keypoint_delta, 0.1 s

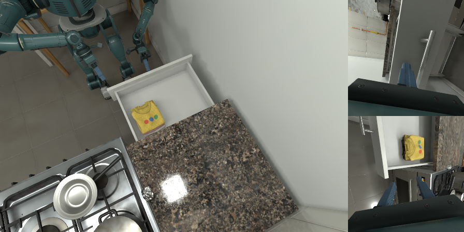R -356 883 539, 39 78 -48, 50 -62 -60, 55. L -142 1048 694, 34 25 -91, -10 97 23, 0. Base. Camera 1124, 2 94 35, 100 -2 0

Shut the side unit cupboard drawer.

R500500500 L505500495499501501499501500 B500500500
